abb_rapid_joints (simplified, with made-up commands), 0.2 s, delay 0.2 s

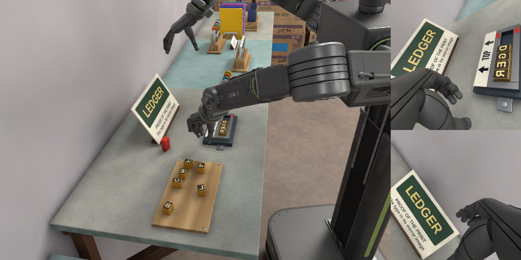R joints 122 52 -110 108 79 -68 58, 553 -211 245, 0 0 -100, 100 0 0, 81, tips 13 -10 103, 18 89 104, 3 90 105, -11 90 102, -24 88 86. L joints 111 31 -131 104 98 -22 7, 512 51 65, -1 1 -100, -51 86 1, 29, tips 13 -18 105, 20 -60 105, 5 -60 105, -8 -34 54, -18 -33 49. Torso joints 710. Base. Camera 572 843 639, -4 -82 -57, -100 8 -5
T_ROB_R: MoveAbsJ [121.9,52.0,-109.8,107.7,79.1,-68.4,58.4], v10, fine, tool0;
T_ROB_R: g_MoveTo 80.6;
T_ROB_R: Set_thumb [12.5,-10.3,103.3];
T_ROB_R: Set_index [17.8,89.0,104.3];
T_ROB_R: Set_middle [3.3,89.6,105.3];
T_ROB_R: Set_ring [-10.6,89.9,102.2];
T_ROB_R: Set_little [-23.7,87.8,85.8];
T_ROB_L: MoveAbsJ [111.4,31.3,-130.9,104.3,97.6,-21.7,7.3], v10, fine, tool0;
T_ROB_L: g_MoveTo 29.3;
T_ROB_L: Set_thumb [13.1,-18.5,104.5];
T_ROB_L: Set_index [19.6,-60.4,105.4];
T_ROB_L: Set_middle [5.5,-60.4,105.4];
T_ROB_L: Set_ring [-8.0,-33.8,53.7];
T_ROB_L: Set_little [-18.2,-33.2,48.9];
Set_torso [710.2];
Set_base [0.0,0.0,0.0];

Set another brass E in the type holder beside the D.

T_ROB_R: MoveAbsJ [121.9,52.0,-109.8,107.7,79.1,-68.4,58.3], v10, fine, tool0;
T_ROB_L: MoveAbsJ [89.2,35.8,-103.6,70.6,130.0,-60.9,-72.7], v800, fine, tool0;
T_ROB_L: g_MoveTo 29.2;
T_ROB_L: Set_thumb [13.2,-18.3,104.5];
T_ROB_L: Set_index [19.5,-60.3,105.4];
T_ROB_L: Set_middle [5.5,-60.0,105.4];
T_ROB_L: Set_ring [-8.0,-33.8,55.9];
T_ROB_L: Set_little [-18.0,-33.2,49.0];
